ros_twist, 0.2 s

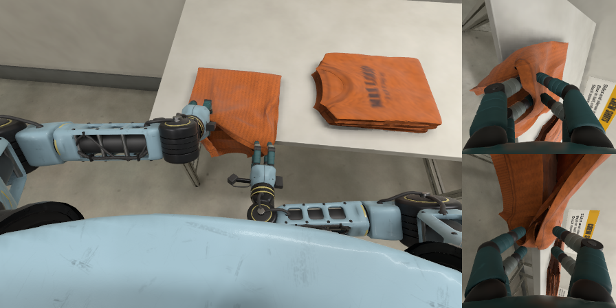R 382 -59 815, 94 1 -35, 35 0 94, 39, tips 18 -28 131, 19 28 131, -19 28 130, -19 -28 131. L 440 118 900, 73 1 -68, 68 -1 73, 1, tips 19 2 130, 19 -16 130, -19 -10 129, -19 8 129. Base. Head 6 66. Camera 112 6 1392, 40 4 -91, 10 -99 0

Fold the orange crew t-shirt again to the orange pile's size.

right_twist: {linear: {x: 0.002, y: 0.021, z: 0.019}, angular: {x: -0.01, y: 0.09, z: 0.00}}
right_gripper: {position: 0.040}
right_thumb: {thumb_x: 0.000, thumb_y: 0.000, thumb_z: 0.000}
right_index: {index_x: 0.000, index_y: 0.000, index_z: 0.000}
right_middle: {middle_x: 0.000, middle_y: 0.000, middle_z: 0.000}
right_ring: {ring_x: 0.000, ring_y: 0.000, ring_z: 0.000}
left_twist: {linear: {x: 0.000, y: 0.000, z: 0.000}, angular: {x: 0.00, y: 0.00, z: 0.00}}
left_gripper: {position: 0.000}
left_thumb: {thumb_x: 0.000, thumb_y: 0.000, thumb_z: 0.000}
left_index: {index_x: 0.000, index_y: 0.000, index_z: 0.000}
left_middle: {middle_x: 0.000, middle_y: 0.000, middle_z: 0.000}
left_ring: {ring_x: 0.000, ring_y: 0.000, ring_z: 0.000}
cmd_vel: {linear: {x: 0.000, y: 0.000}, angular: {z: 0.00}}
head: {pan: 0.00, tilt: 0.00}
